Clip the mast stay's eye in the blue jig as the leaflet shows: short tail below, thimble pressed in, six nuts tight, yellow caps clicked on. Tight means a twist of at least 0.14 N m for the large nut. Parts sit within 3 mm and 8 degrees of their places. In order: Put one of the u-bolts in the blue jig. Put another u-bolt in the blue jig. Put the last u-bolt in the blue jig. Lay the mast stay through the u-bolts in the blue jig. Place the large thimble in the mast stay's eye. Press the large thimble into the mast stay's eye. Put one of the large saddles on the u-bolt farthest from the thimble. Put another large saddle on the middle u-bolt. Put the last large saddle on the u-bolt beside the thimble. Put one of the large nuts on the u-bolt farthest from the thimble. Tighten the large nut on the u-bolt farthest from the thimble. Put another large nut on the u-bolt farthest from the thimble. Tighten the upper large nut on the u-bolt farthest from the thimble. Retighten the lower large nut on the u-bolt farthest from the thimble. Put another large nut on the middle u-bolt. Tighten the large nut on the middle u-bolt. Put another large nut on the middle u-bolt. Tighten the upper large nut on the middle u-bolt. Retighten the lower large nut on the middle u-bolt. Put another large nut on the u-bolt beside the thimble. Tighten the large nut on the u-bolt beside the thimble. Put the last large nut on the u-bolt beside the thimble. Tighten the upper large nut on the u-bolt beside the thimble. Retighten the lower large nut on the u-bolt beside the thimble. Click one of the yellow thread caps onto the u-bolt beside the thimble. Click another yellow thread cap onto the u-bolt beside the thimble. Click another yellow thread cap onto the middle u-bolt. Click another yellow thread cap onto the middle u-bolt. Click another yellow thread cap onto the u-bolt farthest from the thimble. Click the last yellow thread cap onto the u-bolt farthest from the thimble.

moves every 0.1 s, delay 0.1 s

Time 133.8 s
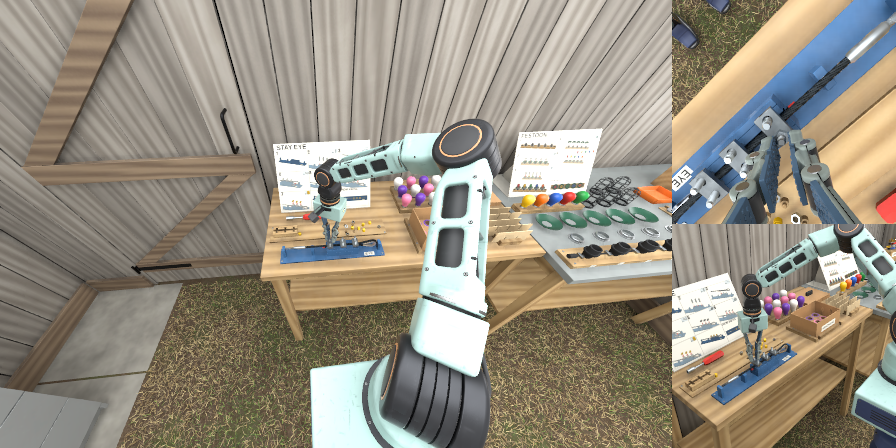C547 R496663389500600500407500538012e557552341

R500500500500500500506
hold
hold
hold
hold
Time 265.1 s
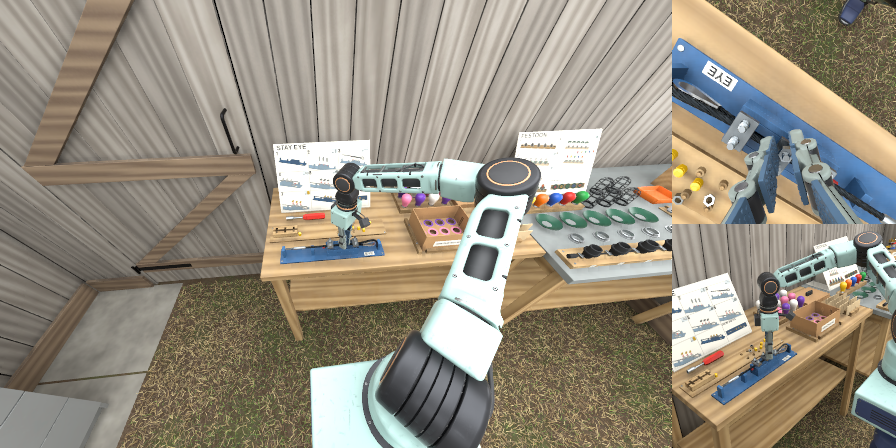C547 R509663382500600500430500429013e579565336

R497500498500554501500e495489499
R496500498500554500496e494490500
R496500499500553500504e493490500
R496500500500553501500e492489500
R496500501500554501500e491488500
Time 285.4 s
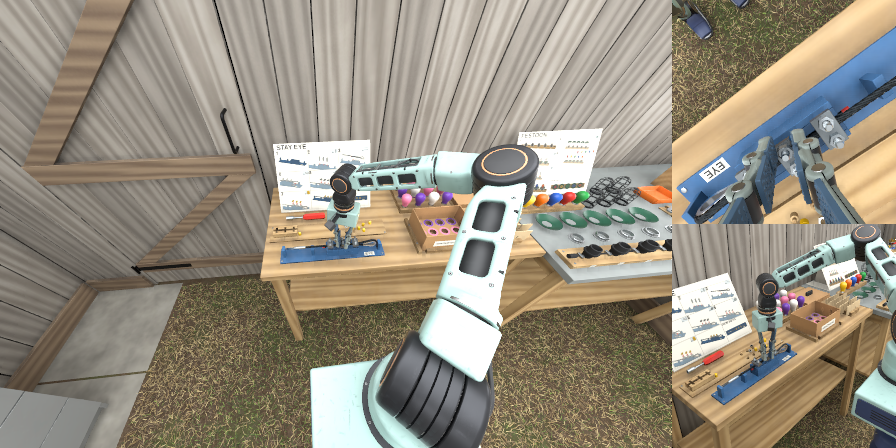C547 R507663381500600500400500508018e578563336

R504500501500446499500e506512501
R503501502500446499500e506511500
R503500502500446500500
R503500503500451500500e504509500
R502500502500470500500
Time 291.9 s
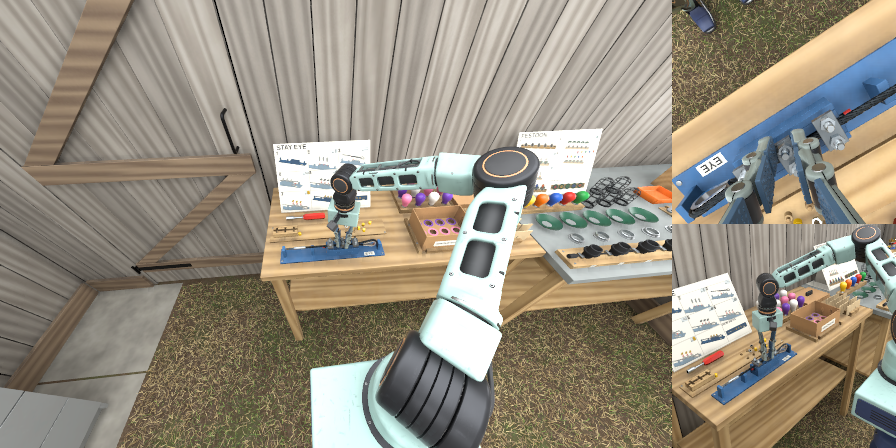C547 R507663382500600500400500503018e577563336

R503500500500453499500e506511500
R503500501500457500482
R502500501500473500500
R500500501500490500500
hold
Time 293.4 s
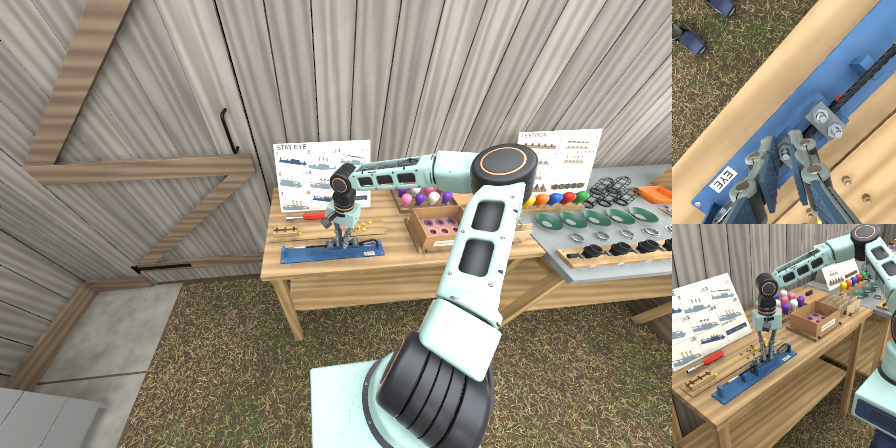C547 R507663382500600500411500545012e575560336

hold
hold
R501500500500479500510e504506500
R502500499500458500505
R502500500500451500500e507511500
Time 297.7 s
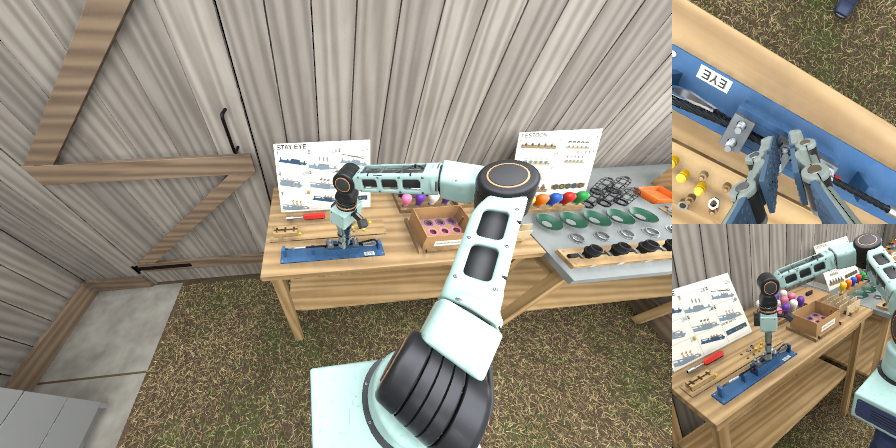C547 R509663382500600500438500422012e580568336

R499500499500529500500
R499500499500535500500e497494500
R499500500500533500500
R499500500500520500500
R500500500500507500500
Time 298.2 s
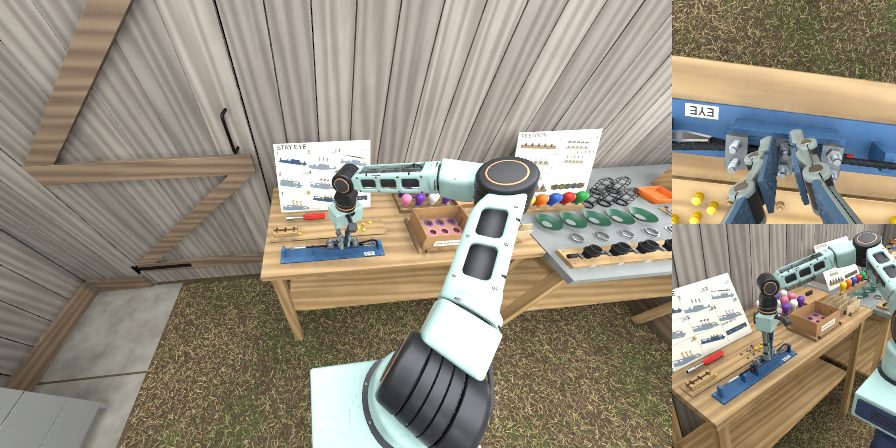C547 R508663382500600500409500458014e579566336

R500500500
hold
R500500500500500500510
R500500500500500500505
hold
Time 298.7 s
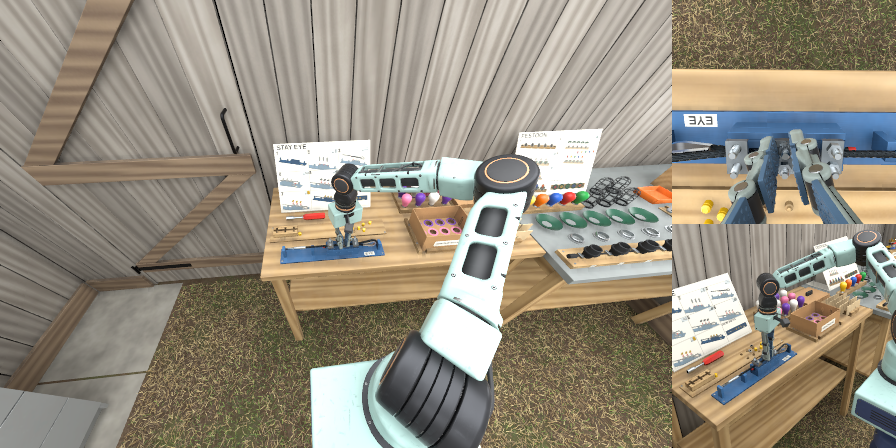C547 R508663382500600500407500463016e578565336

hold
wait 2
R500493500
R499486502500498500500e501497498
R497486512500487500500e497502503
R496492521500477500500e492508508
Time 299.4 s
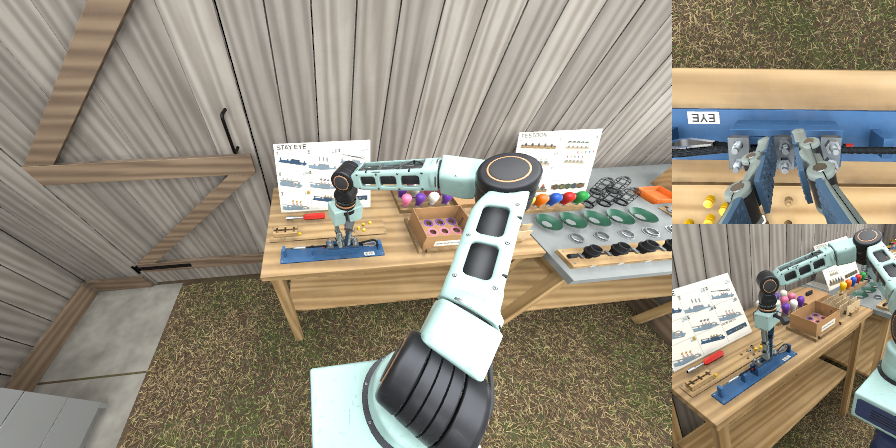C546 R508659383500600500408500460019e578565336

R496503519500480500500
R498512510500489500500
R499513503
R500509501501499500500
R500504500
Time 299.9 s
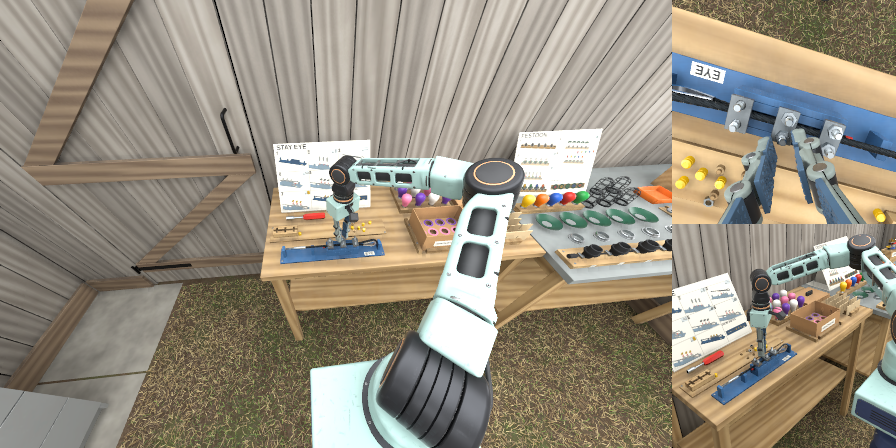C547 R506662389500600500421500439019e576569339

hold
hold
hold
R501500500500500500481
hold
hold
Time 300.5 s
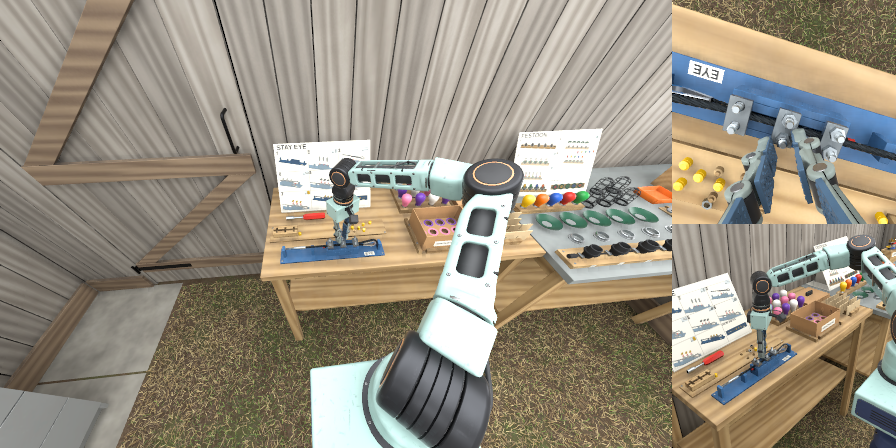C547 R506663389500600500421500439013e576569339

hold
hold
hold
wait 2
R501500501500514500500e498499501
R501500501500529500500
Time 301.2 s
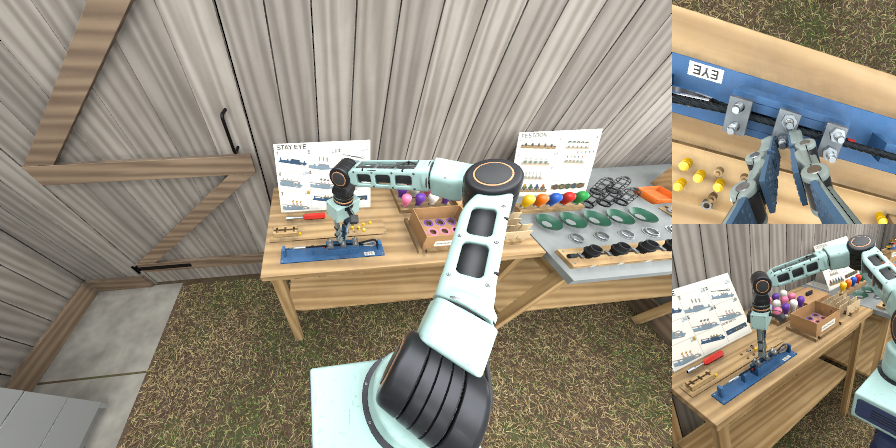C547 R506663389500600500419500441012e576569339

R502500501500534500500e499495499
R502500501500533500500
R501500501500520500500
hold
hold
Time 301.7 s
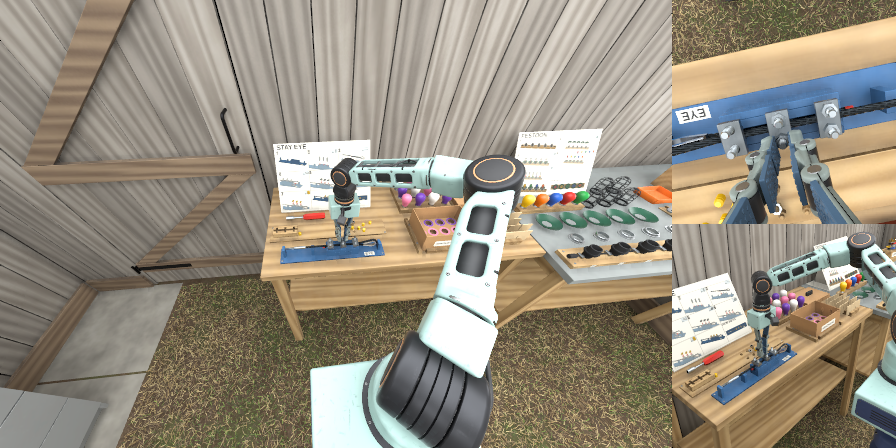C547 R507663389500600500401500486012e575567339

R501500501500514500500
R502500500500529500500e498494499
R502500500500535500500
R502500500500532500500e498494499
R502500500500520500500
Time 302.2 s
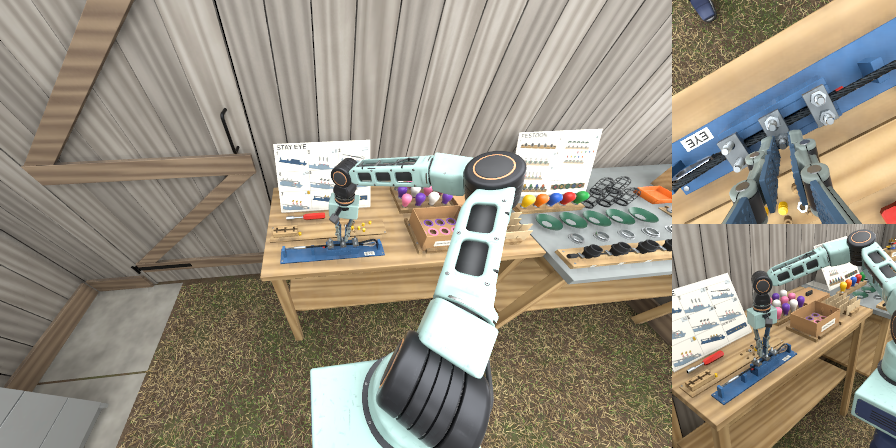C547 R507663389500600500403500526012e574564338

R501500500500508500500
hold
hold
R500500501500480499510e502506501
R499500501500460499506
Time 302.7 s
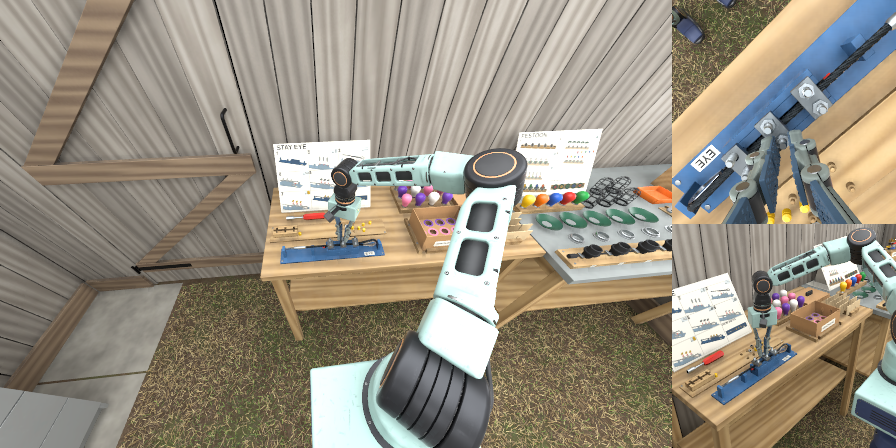C547 R508663389500600500406500534012e574564339

R499500501500454500500e503510502
R498500500500454500500
R498500500500453500500e503509501
R497500498500456500482
R499500499500472500500
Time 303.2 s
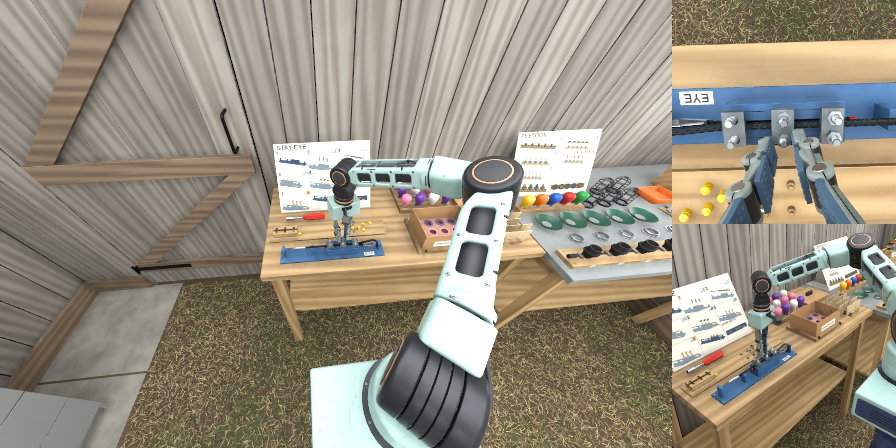C547 R507663389500600500413500451017e575569339

R500500500
hold
hold
hold
R501500500500514500500e500500500
R502500501500529500500
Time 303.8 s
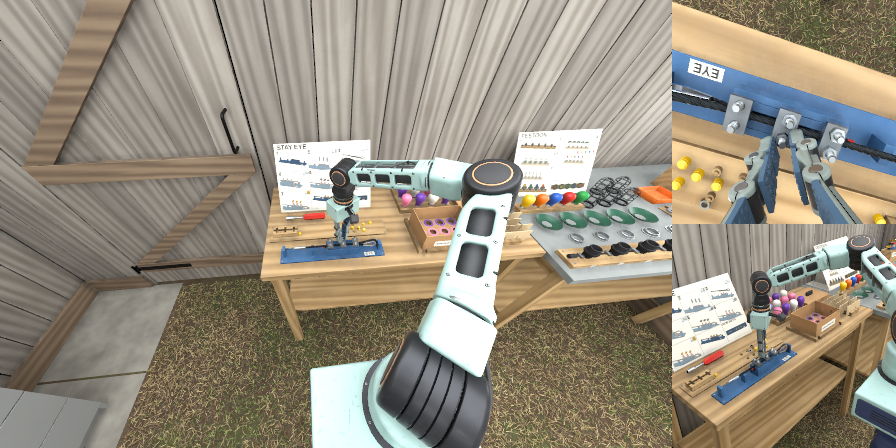C547 R506663389500600500422500437014e575569339

R502500501500535500500e499495499
R502500501500532500500
R502500500500520500500
R501500500500507499500
hold
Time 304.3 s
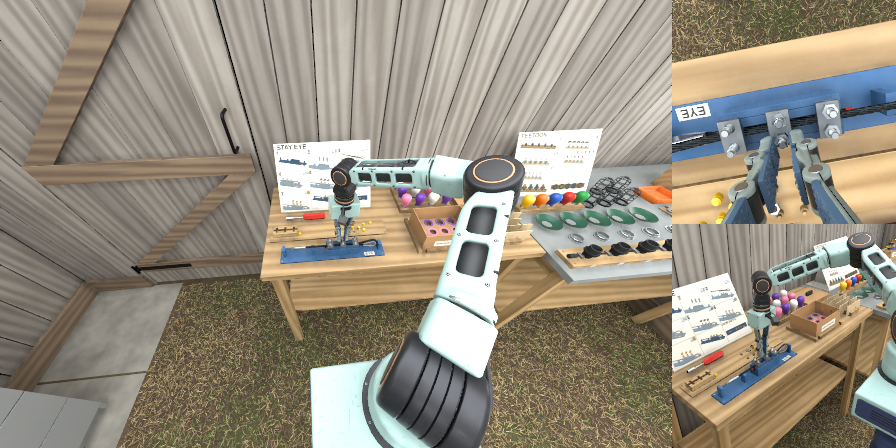C547 R507663389499600500401499484014e575567339

hold
R500500500500487500510e501504501
R499500500500474500504
R499500499500469499500e503506500
R499500499501470499493
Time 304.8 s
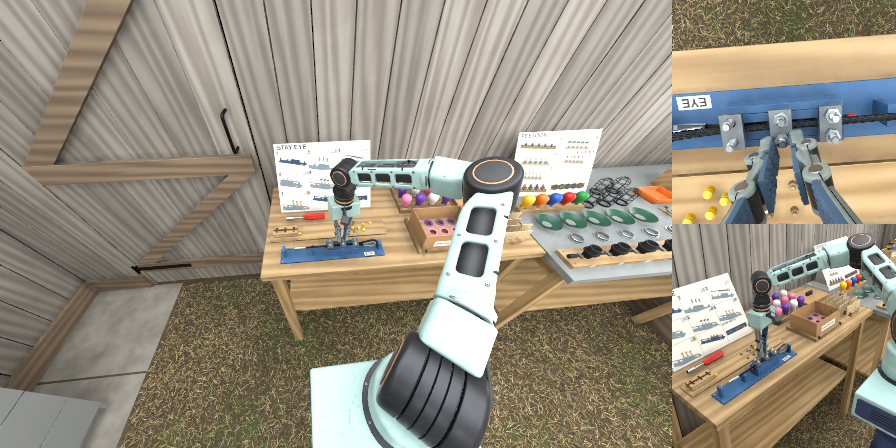C547 R506663389500600500408499460013e575569339

R500500500500481500493
R500500500500493500494
hold
hold
hold
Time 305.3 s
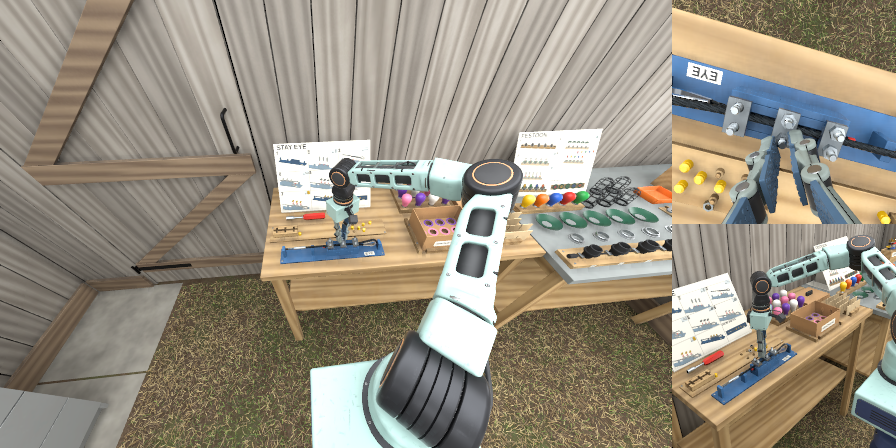C547 R506663389500600500420500440012e576569339

hold
R501500501500515500500
R502500501500529500500e499495499
R502500501500535500500
R502500501500533500500e499495499
R501500501500520500500
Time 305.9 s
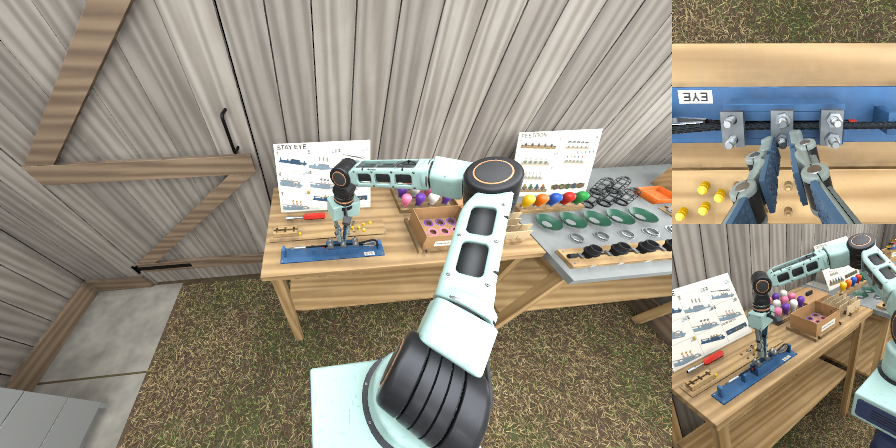C547 R507663389500600500403500477012e575567339

hold
R501500500500502499500
hold
hold
R501500500500514500500
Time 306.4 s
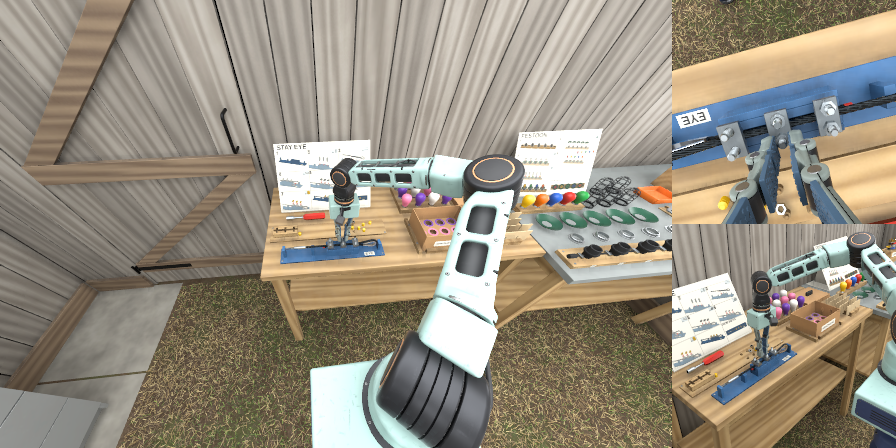C547 R507663389500600500401500489012e575567339

R502500500500529500500e499495499
R502500500500535500500
R502500500500532500500
R502500500500520500500e497496500
hold
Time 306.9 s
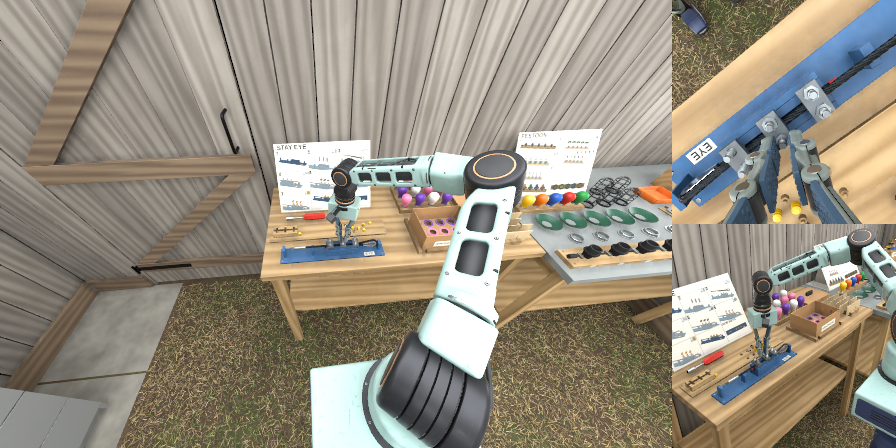C546 R508663389500600500407499537012e574564338

hold
R501500500500501499500
hold
hold
R500500501500480500510e502506501
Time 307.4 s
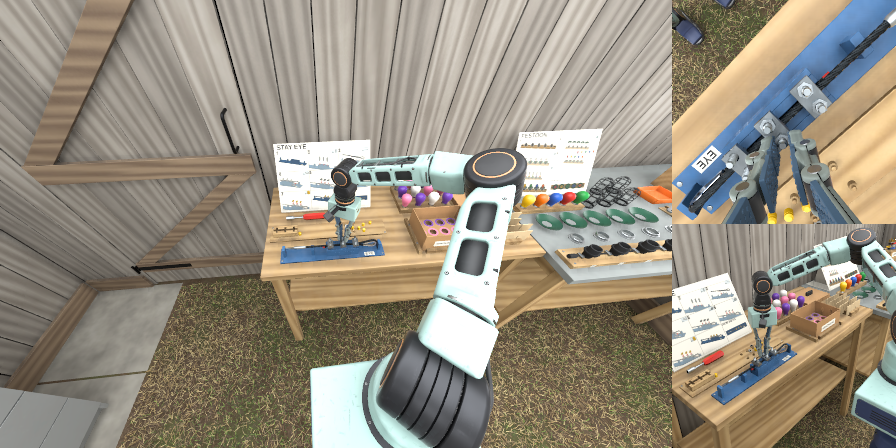C547 R508663389500600500408500540012e574563338

R499500501500461500505
R498500500500454500500e503510502
R496500499500454499500
R497500499500453499500e502509502
R498500499500455500482
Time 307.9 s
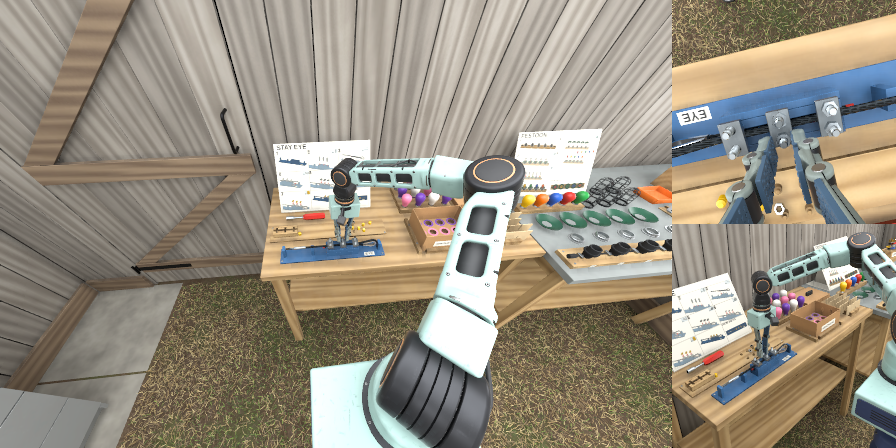C547 R507663389500600500403500478018e575567339

R499500499500472500500
hold
hold
hold
hold
hold
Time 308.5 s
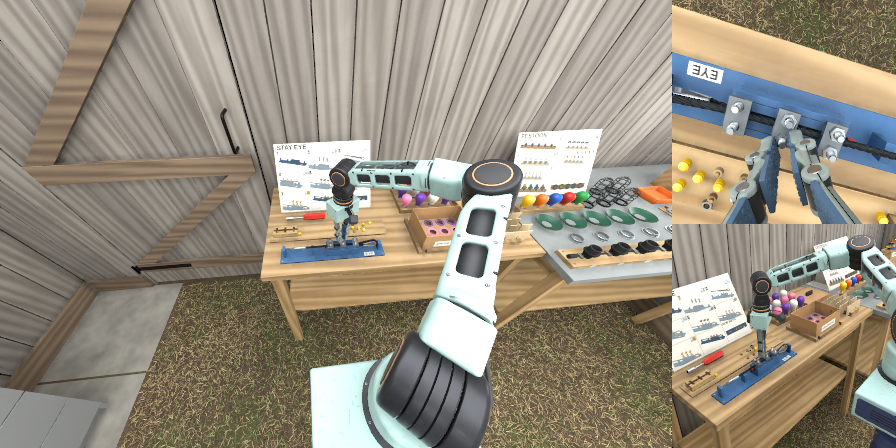C547 R506663389500600500420500439012e576569339

hold
R501499500
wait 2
R502499501500514500500e500500500
R502499501500529500500
R503499501500535500500e498494499
R503499501500533500500
R502499501500521500500
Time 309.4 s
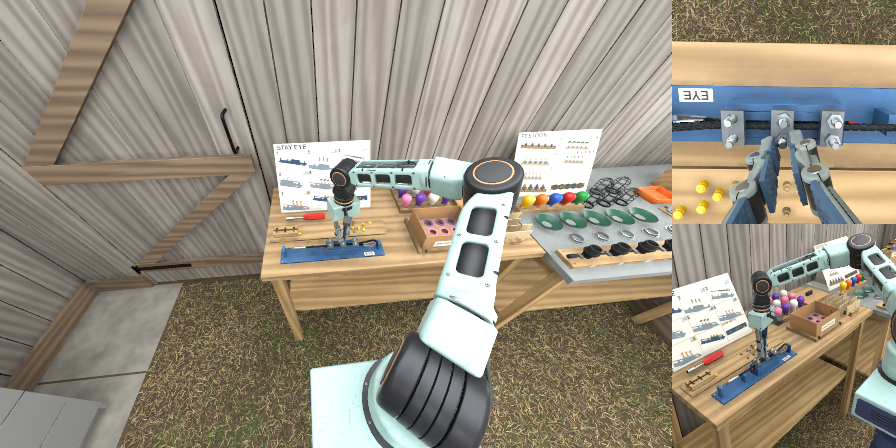C547 R507663389500600500403500474012e575567339

R501499501500508499500
hold
hold
R502499501500516500500e501499499
R503499501500530500500
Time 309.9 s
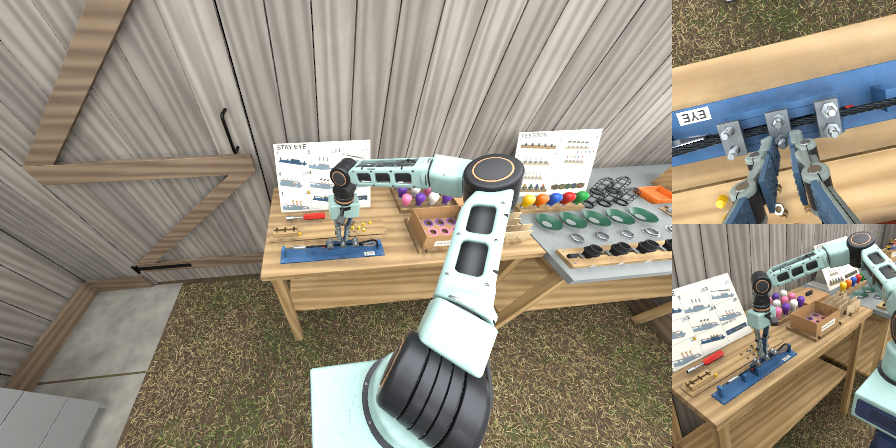C547 R507663389500600500401500489013e575566339

R503499500500535500500e499493498
R503499499500533500500
R502499499500521500500
R501500500500508499500
R501500500
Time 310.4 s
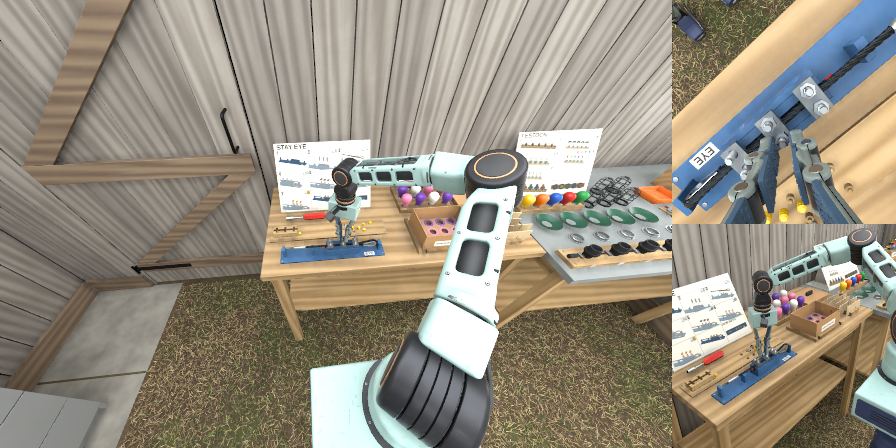C547 R508663389499600500407499538014e574563338

hold
R501500500500501500510
R501500500500501500505
hold
hold
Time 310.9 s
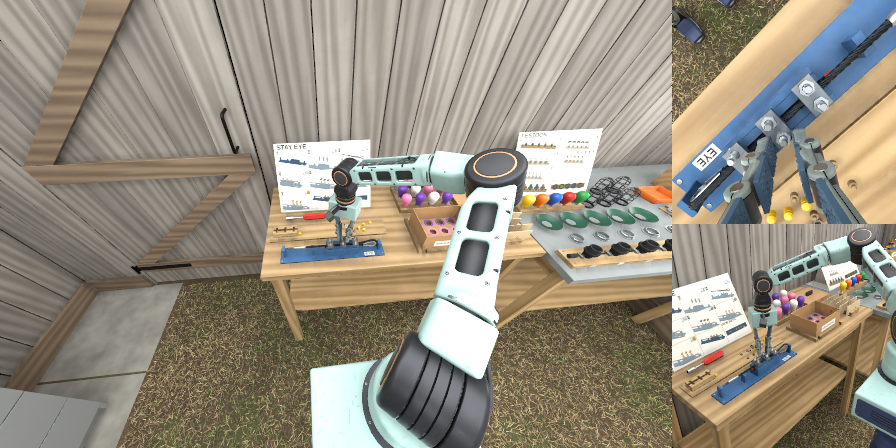C547 R508663389500600500408500539019e574563338

hold
hold
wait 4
R499500499
hold
R500500500
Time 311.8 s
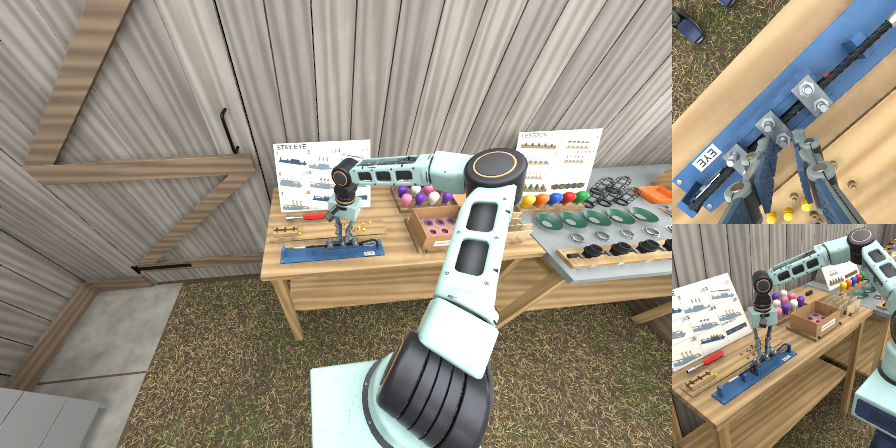C547 R508663389500600500408500539019e574563338

hold
R500495500
R500487500e502497498
R501480502500498500500
R502476506500496500500
